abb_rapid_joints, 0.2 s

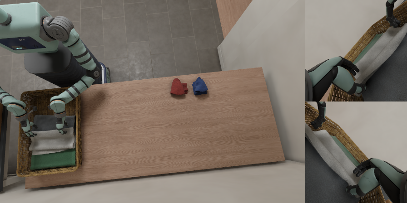R joints 37 31 -45 101 21 -77 79, 551 -109 72, 31 2 -95, 95 7 31, 37, tips 12 15 105, 18 64 106, 3 64 106. L joints 32 21 -36 99 18 -77 68, 551 92 73, 31 -3 -95, -95 9 -31, 36, tips 12 -16 105, 18 -64 106, 3 -64 106. Torso joints 285. Base. Camera 643 685 1186, -20 0 -98, 9 100 -1
T_ROB_R: MoveAbsJ [36.6,30.9,-44.8,100.7,21.4,-76.7,79.3], vmax, fine, tool0;
T_ROB_R: g_MoveTo 36.6;
T_ROB_R: Set_thumb [12.2,14.8,104.6];
T_ROB_R: Set_index [18.0,64.1,105.5];
T_ROB_R: Set_middle [3.3,63.9,105.7];
T_ROB_L: MoveAbsJ [31.8,21.4,-36.0,99.2,17.8,-76.8,68.0], vmax, fine, tool0;
T_ROB_L: g_MoveTo 35.5;
T_ROB_L: Set_thumb [12.3,-15.6,104.7];
T_ROB_L: Set_index [17.7,-63.6,105.7];
T_ROB_L: Set_middle [3.2,-63.8,105.6];
Set_torso [284.6];
Set_base [0.0,0.0,0.0];

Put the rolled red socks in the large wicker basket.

T_ROB_R: MoveAbsJ [38.2,31.5,-43.3,103.1,27.1,-81.4,79.1], vmax, fine, tool0;
T_ROB_R: g_MoveTo 42.3;
T_ROB_R: Set_thumb [12.2,9.8,104.6];
T_ROB_R: Set_index [18.0,68.1,105.5];
T_ROB_R: Set_middle [3.3,67.9,105.7];
T_ROB_L: MoveAbsJ [33.0,20.9,-33.9,101.5,22.7,-82.5,67.2], vmax, fine, tool0;
T_ROB_L: g_MoveTo 41.9;
T_ROB_L: Set_thumb [12.3,-10.6,104.7];
T_ROB_L: Set_index [17.7,-68.6,105.7];
T_ROB_L: Set_middle [3.2,-68.8,105.6];
Set_base [0.0,-0.2,0.0];
